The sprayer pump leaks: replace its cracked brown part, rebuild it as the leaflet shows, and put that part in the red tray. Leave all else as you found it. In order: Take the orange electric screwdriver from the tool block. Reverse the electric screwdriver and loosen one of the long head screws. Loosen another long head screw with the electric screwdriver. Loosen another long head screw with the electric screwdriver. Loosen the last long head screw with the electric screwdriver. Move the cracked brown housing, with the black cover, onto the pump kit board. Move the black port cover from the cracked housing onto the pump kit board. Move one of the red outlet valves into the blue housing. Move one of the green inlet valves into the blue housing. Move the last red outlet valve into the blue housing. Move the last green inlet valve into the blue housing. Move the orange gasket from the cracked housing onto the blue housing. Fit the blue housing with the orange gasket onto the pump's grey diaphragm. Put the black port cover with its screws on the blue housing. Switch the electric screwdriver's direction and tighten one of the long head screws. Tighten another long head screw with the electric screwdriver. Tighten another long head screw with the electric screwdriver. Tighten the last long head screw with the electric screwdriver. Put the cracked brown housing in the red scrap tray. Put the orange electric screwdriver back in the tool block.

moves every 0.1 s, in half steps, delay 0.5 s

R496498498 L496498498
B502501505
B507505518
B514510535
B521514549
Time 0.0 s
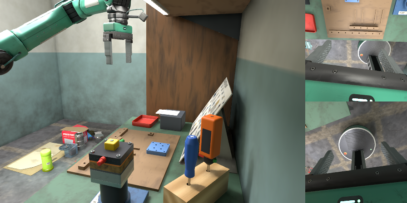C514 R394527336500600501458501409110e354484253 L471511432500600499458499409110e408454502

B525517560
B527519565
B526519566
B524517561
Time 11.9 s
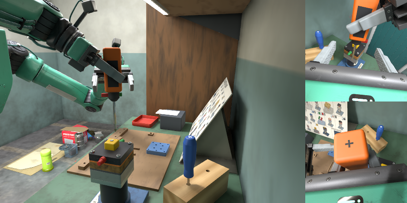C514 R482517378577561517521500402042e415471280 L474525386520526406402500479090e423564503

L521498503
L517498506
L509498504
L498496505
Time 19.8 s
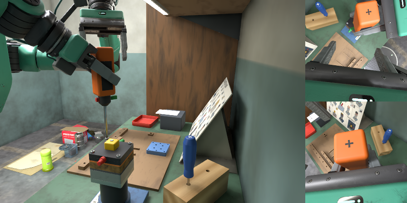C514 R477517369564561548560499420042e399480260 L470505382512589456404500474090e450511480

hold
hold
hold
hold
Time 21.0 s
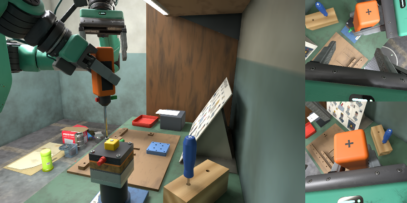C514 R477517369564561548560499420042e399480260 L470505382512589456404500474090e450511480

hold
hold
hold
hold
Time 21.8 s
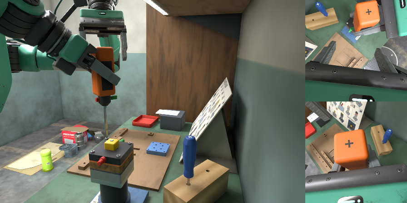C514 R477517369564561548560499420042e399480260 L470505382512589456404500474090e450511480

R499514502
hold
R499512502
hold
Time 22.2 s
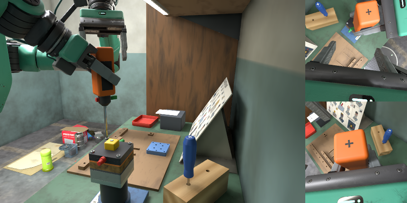C514 R477517369564561548560499420042e399480260 L470505382512589456404500474090e450511480

hold
hold
hold
hold
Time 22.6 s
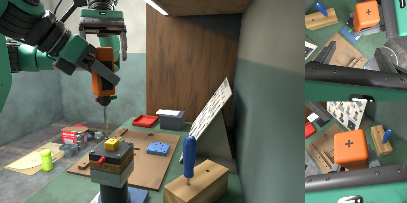C514 R477517369564561548560499420042e399480260 L470505382512589456404500474090e450511480

hold
hold
hold
hold
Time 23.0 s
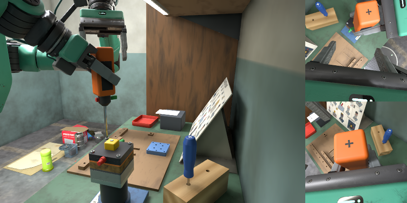C514 R477517369564561548560499420042e399480260 L470505382512589456404500474090e450511480

hold
hold
hold
hold
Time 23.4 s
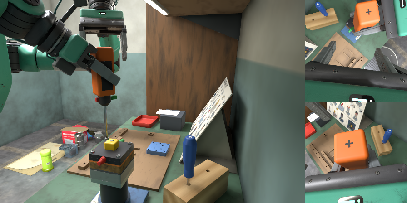C514 R477517369564561548560499420042e399480260 L470505382512589456404500474090e450511480

hold
hold
hold
hold
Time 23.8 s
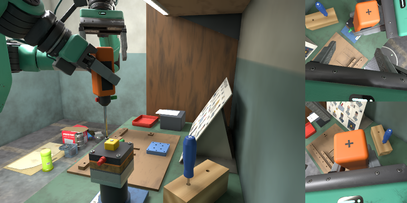C514 R477517369564561548560499420042e399480260 L470505382512589456404500474090e450511480

hold
hold
hold
R499498502
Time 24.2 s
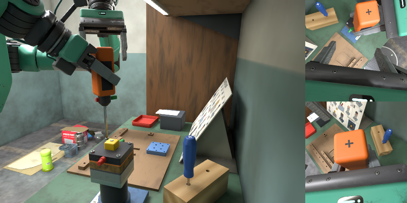C514 R477517369564561548560499420042e399480260 L470505382512589456404500474090e450511480

R498486499
R494476489
R487476474
R480484453
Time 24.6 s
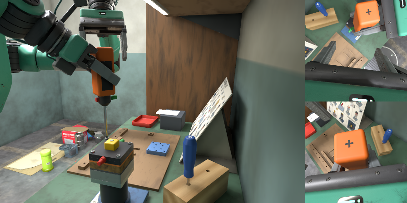C514 R477517369564561548560499420042e399480260 L470505382512589456404500474090e450511480

R476494441
R481500445
R486500463
R492498483
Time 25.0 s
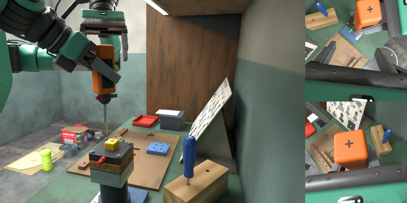C514 R478515367563561547560500420042e398480260 L470505382511589456404499474090e450511480

hold
R498498504
hold
hold
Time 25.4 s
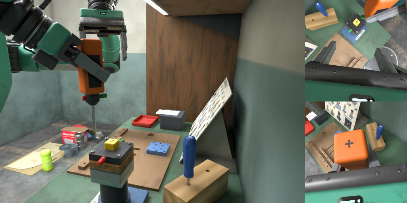C514 R474514356564561548560500420042e388483252 L470505382512589456404500474090e450511480

hold
R497506503
R497516503e502500501
R497516501
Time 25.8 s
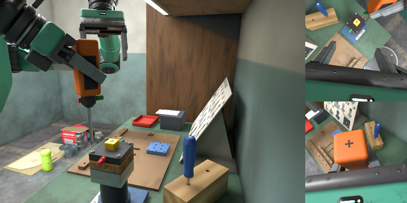C514 R473514354563561547560500420042e386484251 L470505382512589456404500474090e450511480

R497512503
R497514503 L497498503
R498512504
R498514504
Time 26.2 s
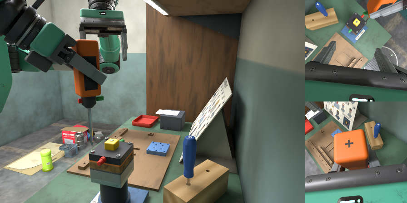C514 R473515354563561547560500420042e386484251 L470505382512589456404500474090e450511480

hold
hold
hold
hold
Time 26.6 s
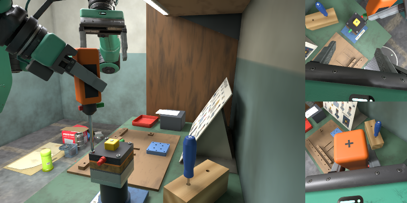C514 R473518354564561548560500420042e386485250 L470505382512589456404500474090e450511480

R499510502
hold
hold
hold
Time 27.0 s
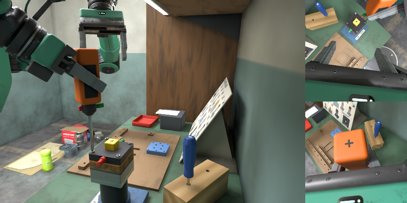C514 R473518354564561547560499420042e386485251 L470505382512589456404500474090e450511480

hold
hold
hold
hold
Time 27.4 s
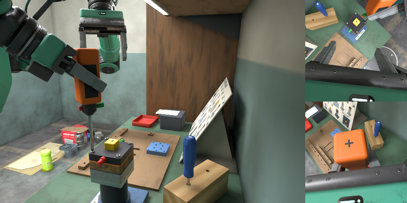C514 R473518354564561548560500420042e386485251 L470505382512589456404500474090e450511480

hold
R499512502
hold
R499512502
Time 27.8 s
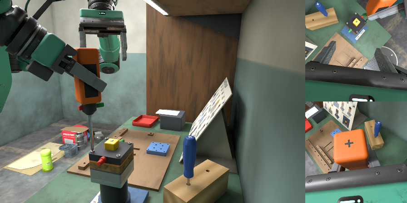C514 R473518354564560548560499420042e386485251 L470505382512589456404500474090e450511480

hold
hold
R499512502
hold
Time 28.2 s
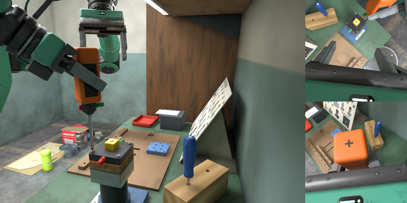C514 R473517354564560548560499420042e386485251 L470505382512589456404500474090e450511480

R499512502
hold
R499512502
hold
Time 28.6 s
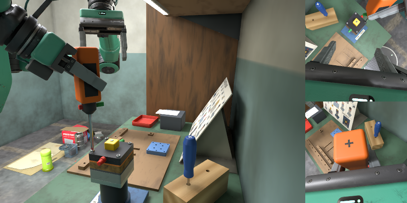C514 R473517354564560548560499420042e386485250 L470505382512589456404500474090e450511480

R499512502
hold
hold
hold
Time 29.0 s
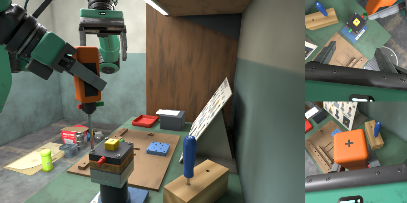C514 R473517354564560548560500420042e386485250 L470505382512589456404500474090e450511480

hold
R497496501
R500484500
R510474498
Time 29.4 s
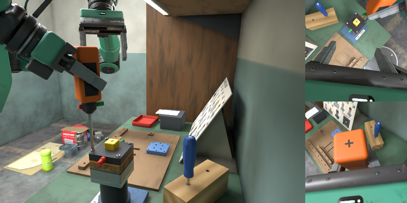C514 R473517354564560548560500420042e386485250 L470505382512589456404500474090e450511480

R520474494
R541484488
R558494483
R555500486
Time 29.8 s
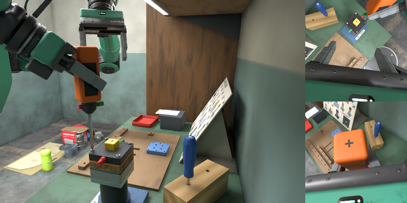C514 R473517353564561548560500420042e386485250 L470505382512589456404500474090e450511480

R537500491e517498510
R515498496
hold
hold
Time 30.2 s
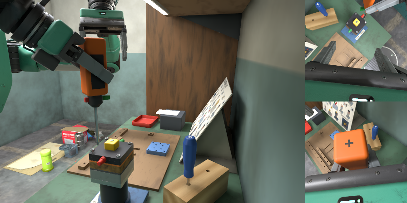C514 R479513352563561547560500420042e387484252 L470505382512589456404500474090e450511480

hold
R500508504
R502516505
R500518504
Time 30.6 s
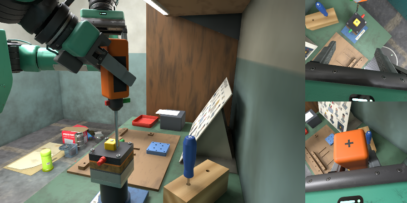C514 R488514349563561548560500420042e391484253 L470505382511589456404500474090e450511480

R498514504500500500500
R497514503
R498512504
R498512504
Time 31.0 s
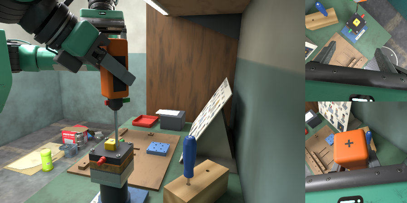C514 R488514349563561547560500420042e391484253 L470505382512589456404500474090e450511480

hold
hold
hold
hold
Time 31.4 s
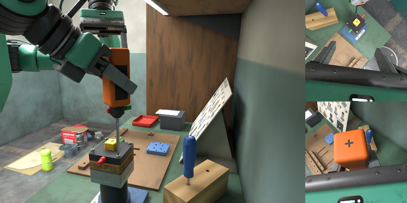C514 R488518349563561548560500420042e392486254 L470505382512589456404500474090e450511480

R498512504
hold
hold
hold
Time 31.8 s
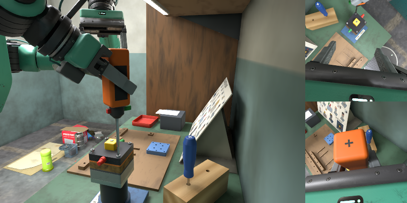C514 R488518349564561547560500420042e392486254 L470505382512589456404500474090e450511480

hold
hold
hold
hold
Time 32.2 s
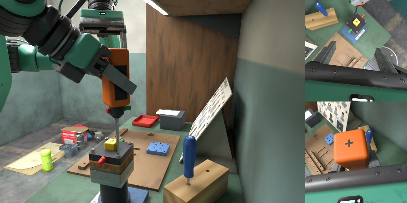C514 R488518349564561547560499420042e392486254 L470505382512589456404500474090e450511480

hold
R499512502
hold
hold
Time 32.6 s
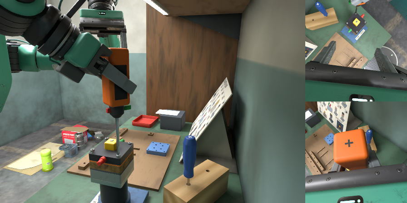C514 R488518349564561547560499420042e392486254 L470505382512589456404500474090e450511480

hold
hold
hold
hold
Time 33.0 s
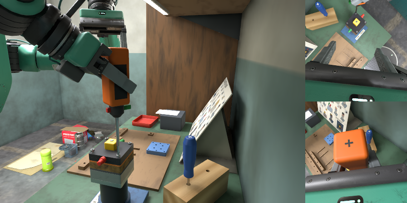C514 R488517349564561547560499420042e392486254 L470505382512589456404500474090e450511480

hold
R499514502
hold
R499512502
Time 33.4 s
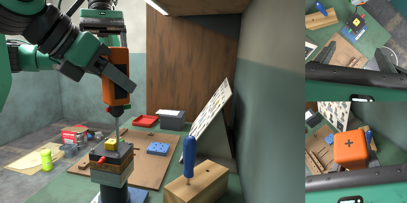C514 R488517349564561547560499420042e392486254 L470505382512589456404500474090e450511480

hold
hold
R498514504
hold
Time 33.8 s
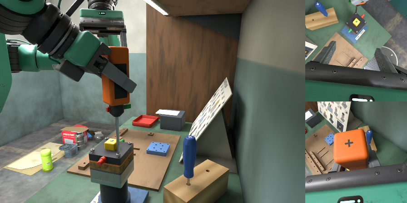C514 R488517349564560548560499420042e392486253 L470505382512589456404500474090e450511480

hold
hold
R499500502
R499486502
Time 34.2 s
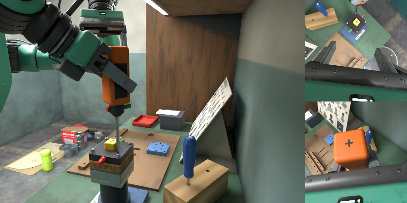C514 R488517349564560548560499420042e392486253 L470505382512589456404500474090e450511480

R502476514
R503472528
R509482548
R515494564
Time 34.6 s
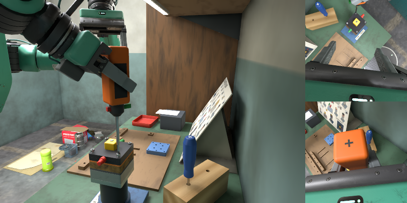C514 R488517349564560548560499420042e392486253 L470505382512589456404500474090e450511480

R515500559e546484539
R511498543e532486530
R503496521
hold
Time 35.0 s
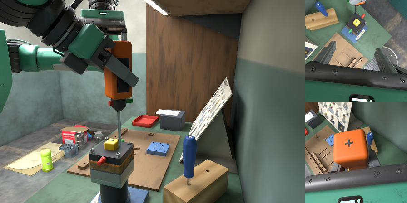C514 R489514352563561548560500420042e394484255 L470505382511589456404500474090e450511480

hold
hold
R497508503
R496516505
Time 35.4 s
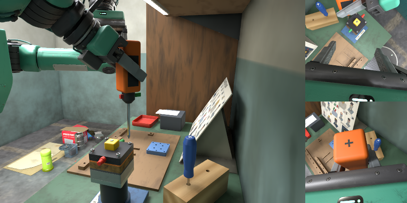C514 R493514363563561547560500420042e402480262 L470505382511589456404499474090e450511480

R496518505
R497514503
R497514501
R497512501
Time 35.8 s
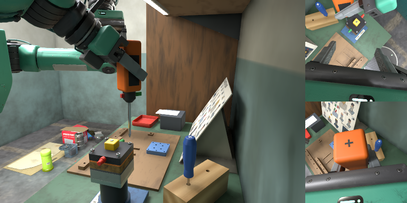C514 R493514364563561548560500420042e403480263 L470505382512589456404500474090e450511480

R498512504
hold
R501514503
hold
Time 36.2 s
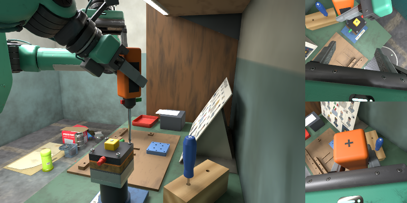C514 R493518364563561548560500420042e403482263 L470505382512589456404500474090e450511480

hold
R497510501
hold
R499512502
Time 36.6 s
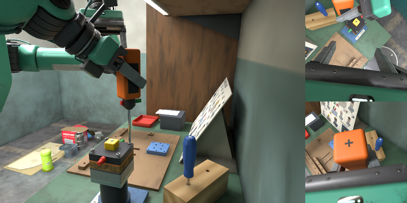C514 R493518364564561547560499420042e403482263 L469505382512589456404500474090e450511480

hold
hold
R499514502
hold
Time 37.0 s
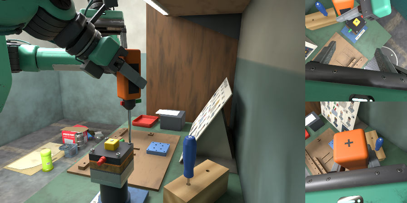C514 R493518364564561548560500420042e403483263 L470505382512589456404500474090e450511480

R499514502
hold
hold
R499514502
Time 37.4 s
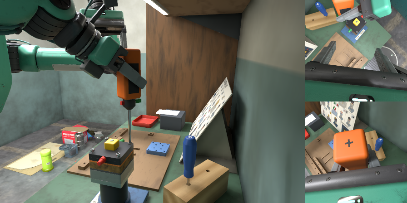C514 R493518364564560548560499420042e403483263 L470505382512589456404500474090e450511480

hold
R499514502
R499512502
hold
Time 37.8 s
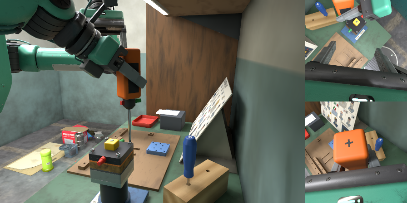C514 R493518364564560548560499420042e403483263 L470505382512589456404500474090e450511480

R499514502
hold
R499514502
R499514502
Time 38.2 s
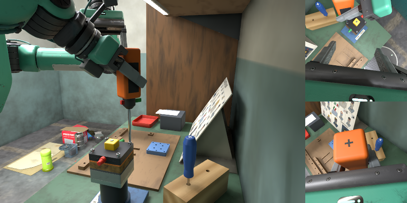C514 R493517364564560548560499420042e403482263 L470505382512589456404500474090e450511480

hold
R499514502
hold
R499514502
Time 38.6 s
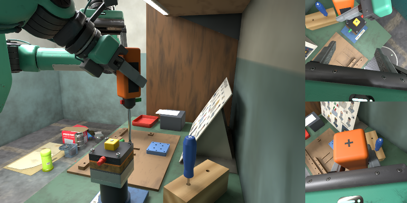C514 R493517364564560548560499420042e403482263 L470505382512589456404500474090e450511480

hold
hold
R499512502
hold
